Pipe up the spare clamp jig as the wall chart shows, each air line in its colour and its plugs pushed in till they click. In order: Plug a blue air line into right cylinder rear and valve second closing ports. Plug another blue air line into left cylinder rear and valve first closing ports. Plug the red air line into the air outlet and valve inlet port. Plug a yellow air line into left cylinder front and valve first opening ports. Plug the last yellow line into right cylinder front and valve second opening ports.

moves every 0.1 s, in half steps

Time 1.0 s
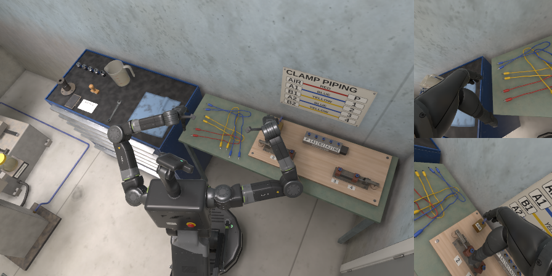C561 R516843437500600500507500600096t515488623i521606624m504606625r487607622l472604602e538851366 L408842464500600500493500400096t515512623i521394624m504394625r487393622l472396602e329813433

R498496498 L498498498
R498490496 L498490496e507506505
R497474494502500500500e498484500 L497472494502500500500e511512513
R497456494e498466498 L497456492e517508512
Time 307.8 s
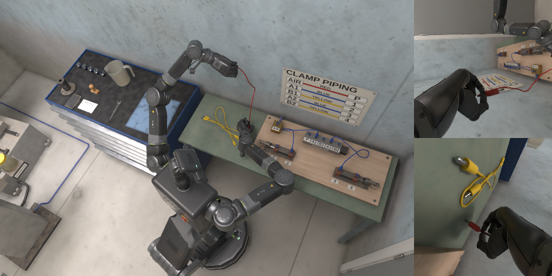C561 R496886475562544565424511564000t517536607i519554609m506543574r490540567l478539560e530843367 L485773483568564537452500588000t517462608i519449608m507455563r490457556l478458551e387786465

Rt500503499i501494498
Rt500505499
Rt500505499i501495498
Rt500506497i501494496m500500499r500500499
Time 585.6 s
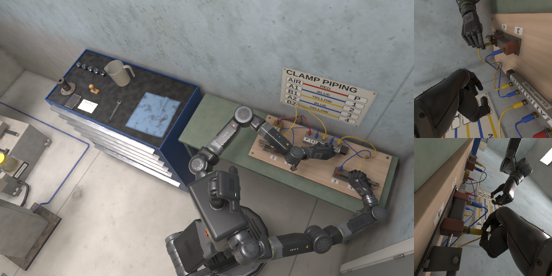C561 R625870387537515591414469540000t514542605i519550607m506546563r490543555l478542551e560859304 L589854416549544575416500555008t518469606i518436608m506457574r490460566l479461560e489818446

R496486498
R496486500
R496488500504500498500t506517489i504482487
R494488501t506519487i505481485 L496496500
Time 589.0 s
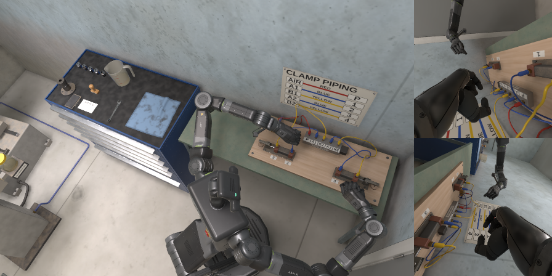C561 R605845360535539585414479546012t518528606i518566608m506544574r490540566l479539560e557856263 L550842429569563535460493591012t517472606i518434608m506456574r490460566l479461560e439812468

R429474431466496503500 L419494534493536515500
R429482429466496503500 L419496534493534515500
R429488429466496503500 L419496532493534515500
R429490427466496503500e475460446 L419494532494534517500
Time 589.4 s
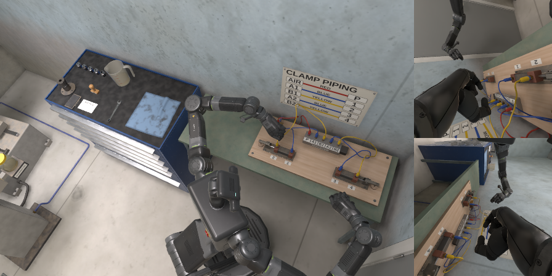C561 R590842344533560573413489548012t518528606i518566608m506544574r490540566l479539560e552848249 L533842435569570515485495599012t517472606i518434608m506456574r490460566l479461560e426820470

R429490429466496503500e471460447 L421494532494534517500
R435492436470496503500 L428494529493532513500
R444494445474496505500 L438496524495528511500
R460494460480498504500 L454498519497520510500
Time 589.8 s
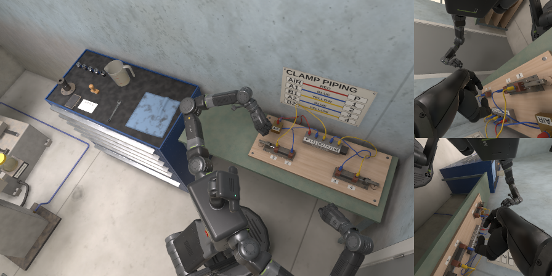C561 R577841331531574560412498548012t518528606i518566608m506544574r490540566l479539560e547841239 L519841440565576498505498600012t517472606i518434608m506456574r490460566l479461560e419824470

R475494474488498501500 L471498513497512508500
R489498487494498501500 L486500505499506506500
R495498494 L496500502
hold
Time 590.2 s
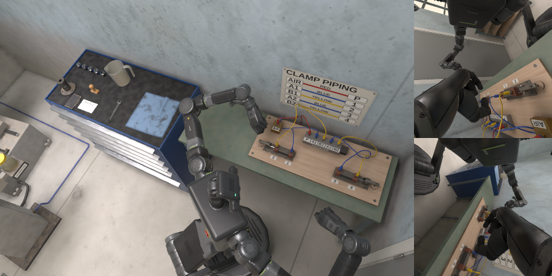C561 R573841326530579554412501547012t518528606i518566608m506544574r490540566l479539560e545840237 L514841442561579492513500599012t517472606i518434608m506456574r490460566l479461560e418824470

L498498500500500500500
hold
hold
R500500500
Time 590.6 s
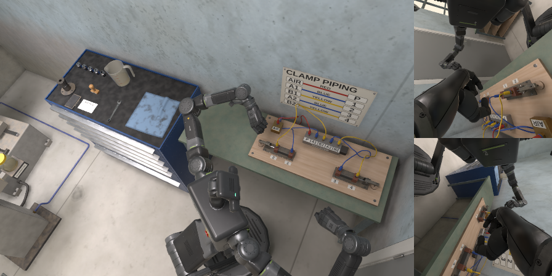C561 R573841326529579554412500547012t518528606i518566608m506544574r490540566l479539560e545840237 L514841442561579492513500599012t517472606i518434608m506456574r490460566l479461560e418824470

R502500500
hold
hold
hold
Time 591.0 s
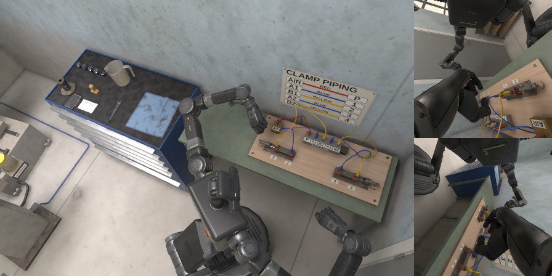C561 R573841326529579554412500547012t518528606i518566608m506544574r490540566l479539560e545840237 L514841442561579492513500599012t517472606i518434608m506456574r490460566l479461560e418824470

hold
hold
hold
hold
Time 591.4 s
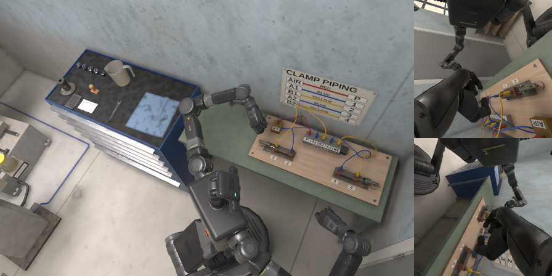C561 R573841326529579554412500547012t518528606i518566608m506544574r490540566l479539560e545840237 L514841442561579492513500599012t517472606i518434608m506456574r490460566l479461560e418824470

hold
hold
hold
hold
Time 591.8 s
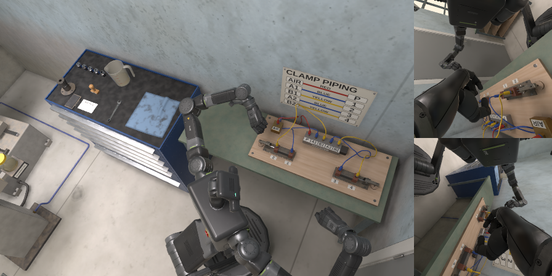C561 R573841326529579554412500547012t518528606i518566608m506544574r490540566l479539560e545840237 L514841442561579492513500599012t517472606i518434608m506456574r490460566l479461560e418824470

done
